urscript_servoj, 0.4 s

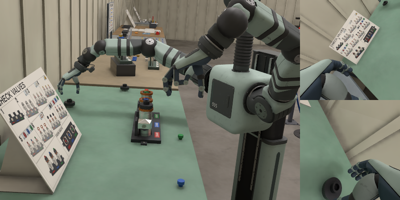R joints 125 47 28 48 36 -32 -66, 611 -540 76, -1 -1 -100, 99 -11 -1, 62, tips 13 2 105, 17 76 105, 3 76 105, -10 77 102. L joints 162 36 28 65 59 -61 -90, 505 346 315, -1 0 -100, -82 57 1, 66, tips 13 0 105, 20 -79 106, 5 -78 106, -8 -34 55. Torso joints 622. Base. Camera 942 1082 547, -40 -87 -29, -91 41 5
servoj([2.1848, 0.8251, 0.4877, 0.8334, 0.6236, -0.5625, -1.1454]) # right
rq_move(60) # right
set_thumb([0.013, 0.002, 0.105]) # right
set_index([0.017, 0.076, 0.105]) # right
set_middle([0.003, 0.076, 0.105]) # right
set_ring([-0.010, 0.077, 0.102]) # right
servoj([2.8245, 0.6226, 0.4937, 1.1346, 1.0354, -1.0717, -1.5727]) # left
rq_move(46) # left
set_thumb([0.013, 0.000, 0.105]) # left
set_index([0.020, -0.079, 0.106]) # left
set_middle([0.005, -0.078, 0.106]) # left
set_ring([-0.008, -0.034, 0.055]) # left
set_torso([0.622])
set_base([0.000, 0.000, 0.0000])

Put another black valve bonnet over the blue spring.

servoj([2.1683, 0.8268, 0.4930, 0.8287, 0.6149, -0.5433, -1.1296]) # right
set_thumb([0.013, 0.003, 0.104]) # right
set_middle([0.003, 0.077, 0.105]) # right
set_ring([-0.010, 0.076, 0.102]) # right
servoj([2.8239, 0.6219, 0.4933, 1.1336, 1.0354, -1.0727, -1.5728]) # left
set_base([0.000, 0.000, 0.0003])
